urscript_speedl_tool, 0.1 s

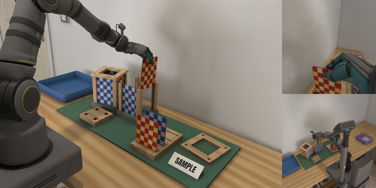R 41 288 961, 53 72 45, 74 -14 -66, 0, tips 13 33 104, 18 45 105, 4 44 105. Base. Camera 559, 1 41 91, 100 -3 0

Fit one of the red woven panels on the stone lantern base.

speedl(in_tool([-0.012, 0.007, 0.022, 0.10, 0.02, -0.11]), a=5)
rq_move(255)
set_thumb([0.000, 0.000, 0.000])
set_index([0.000, 0.000, 0.000])
set_middle([0.000, 0.000, 0.000])
set_base([0.000, 0.000, 0.00])
